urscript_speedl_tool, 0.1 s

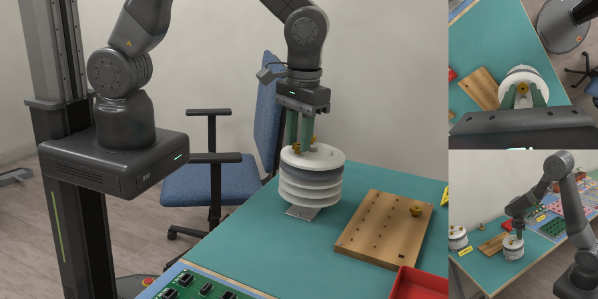R 151 319 794, 0 100 0, -53 0 85, 30. Base. Camera 480, 0 39 92, 100 0 0

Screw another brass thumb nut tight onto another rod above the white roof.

speedl(in_tool([0.000, 0.000, 0.000, 0.00, 0.00, -2.08]), a=5)
rq_move(185)
set_base([0.000, 0.000, 0.00])
